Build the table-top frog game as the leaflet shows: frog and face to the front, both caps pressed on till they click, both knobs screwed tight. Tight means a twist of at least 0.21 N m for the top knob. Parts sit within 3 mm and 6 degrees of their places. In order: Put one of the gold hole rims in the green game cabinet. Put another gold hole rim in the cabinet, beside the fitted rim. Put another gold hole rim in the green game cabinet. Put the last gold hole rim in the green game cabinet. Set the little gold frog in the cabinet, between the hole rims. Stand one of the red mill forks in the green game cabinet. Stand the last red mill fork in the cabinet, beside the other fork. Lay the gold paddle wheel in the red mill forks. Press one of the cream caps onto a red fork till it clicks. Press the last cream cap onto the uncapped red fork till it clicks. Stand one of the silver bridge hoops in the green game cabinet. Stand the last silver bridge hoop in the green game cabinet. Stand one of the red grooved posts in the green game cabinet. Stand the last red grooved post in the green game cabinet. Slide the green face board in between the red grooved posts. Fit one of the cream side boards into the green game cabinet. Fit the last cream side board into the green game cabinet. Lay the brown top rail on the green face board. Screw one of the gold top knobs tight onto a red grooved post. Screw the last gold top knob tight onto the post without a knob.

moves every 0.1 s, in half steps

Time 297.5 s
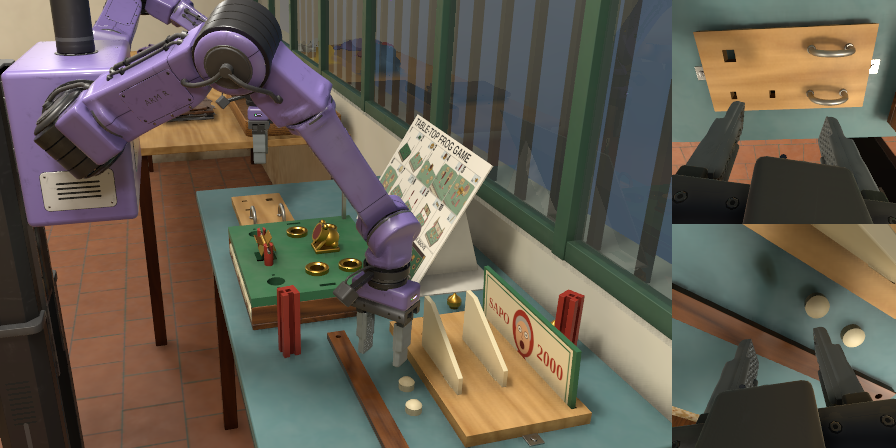C522 R520651474499600500580501441052e470530457 L455624651500600500504500400069e384526664

R562526400498528498500
R550522420498524498500
R538516442498518498500
R522508470
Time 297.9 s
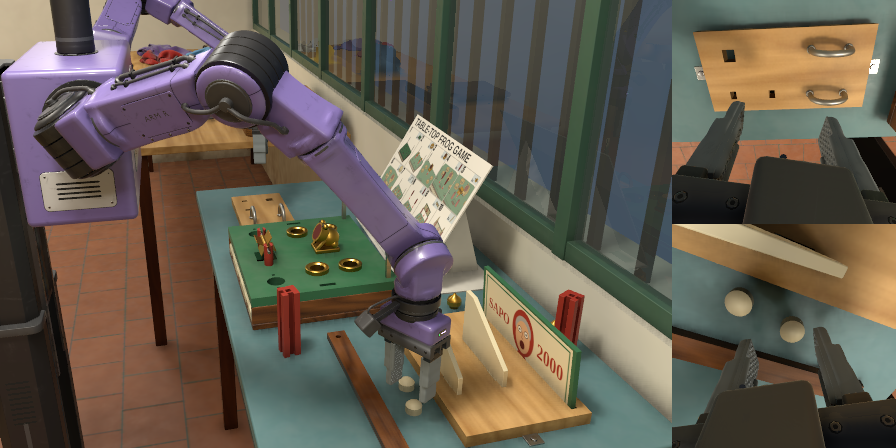C522 R529655460500600500571500430052e472538452 L455624651500600500504500400069e384526664

hold
hold
hold
hold
hold
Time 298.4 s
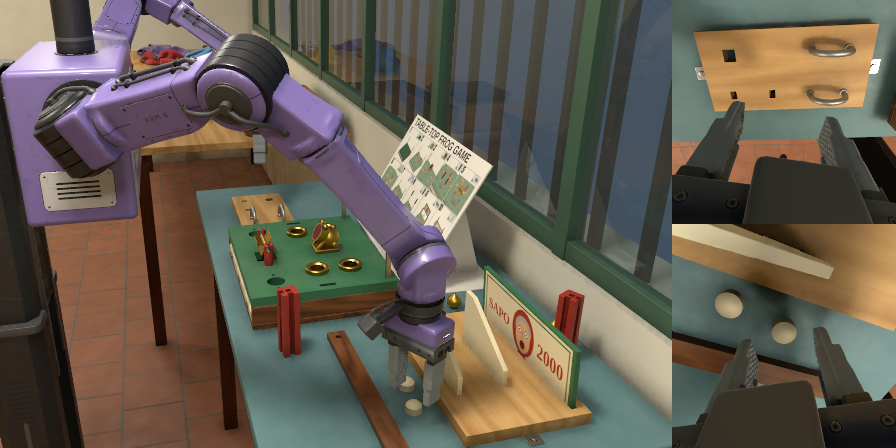C522 R529655459500600500571500429052e472539451 L455624651499600500504500400069e384526664

R500516500
R500530500
R500544500
R500542502
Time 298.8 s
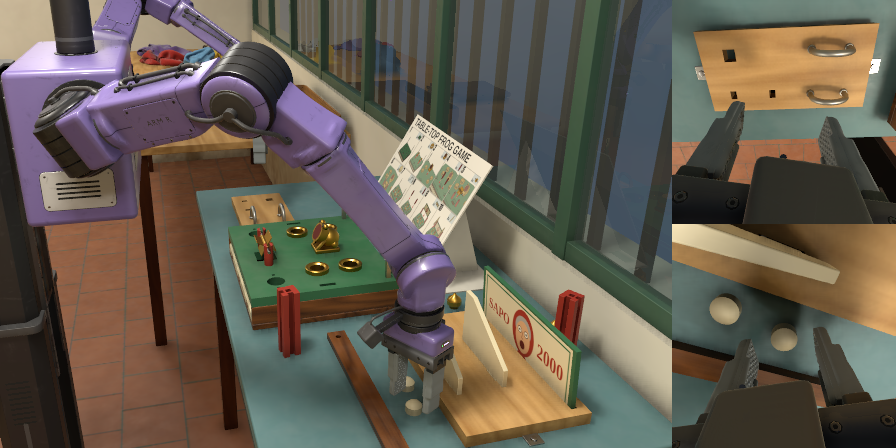C522 R529660459500600500571500429052e474542452 L455624651499600500504500400069e384526664

R500530500
hold
hold
R498498500500502500460
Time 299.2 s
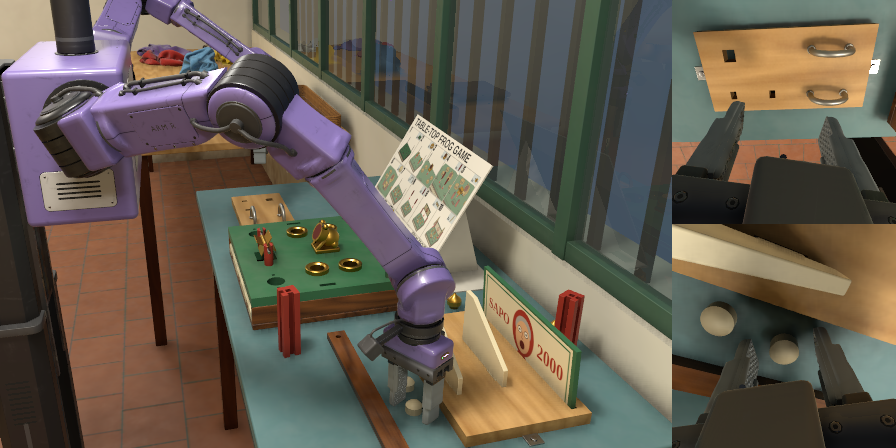C522 R529664459500600500571500430052e475545453 L455624651499600500504500400069e384526664

R498498500500502500460
R500500500500500500460
R500500500500500500476
hold
hold
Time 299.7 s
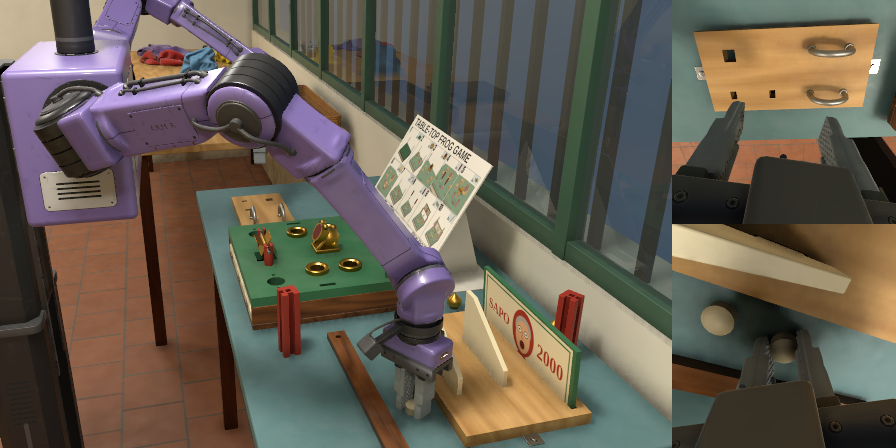C522 R529663459500600500570500429024e475545453 L455624651499600500504500400069e384526664

hold
R497484504500498500500
R491466513500496500500
R474448540500486500500
R454442568500478500500
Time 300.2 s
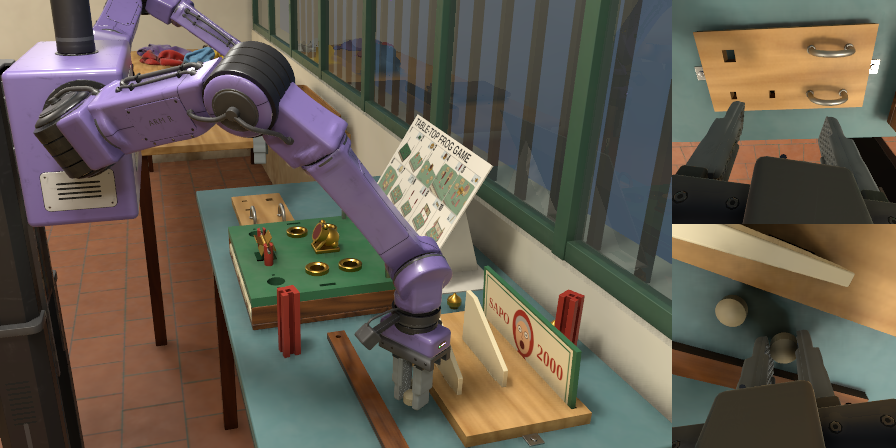C522 R528659462500600500572500431024e473540453 L455624651499600500504500400069e384526664

R437444592500470500500e477428524
R431450603500466502500
R428458608500464502500 L500500500
R428462608500464502500
